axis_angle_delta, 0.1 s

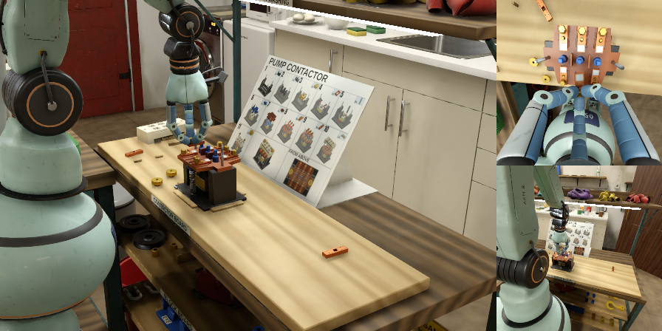R 276 21 173, 7 6 -100, -43 -90 -9, 5, tips 0 -10 146, 10 6 146, -8 5 146. Base. Camera -238 -1069 589, 48 79 -37, 86 -52 0

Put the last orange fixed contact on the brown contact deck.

position: 0.0 0.5 -1.9; rotation: 0.19 0.00 -0.98 1.7; gripper: 1.2; thumb: 0.0 1.9 -1.1; index: -2.3 -1.4 -1.7; middle: 2.2 -1.5 -1.7
